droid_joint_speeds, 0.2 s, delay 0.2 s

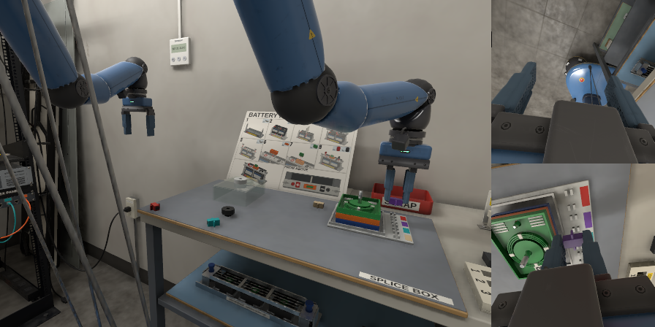R joints 39 22 76 0 -99 -31, 462 -522 81, 0 1 -100, -13 -99 -1, 26. L joints 11 26 88 0 -114 -11, 569 307 178, 0 0 -100, 0 -100 0, 94. Torso joints 801. Base. Camera -188 -376 261, 93 32 -20, 33 -94 3

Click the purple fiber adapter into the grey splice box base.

[0.01, 0.02, -0.12, 0.00, 0.10, -0.01, 0.83, -0.01, 0.00, 0.00, 0.00, 0.00, 0.01, 0.00, 0.000, 0.000, 0.000, 0.00]
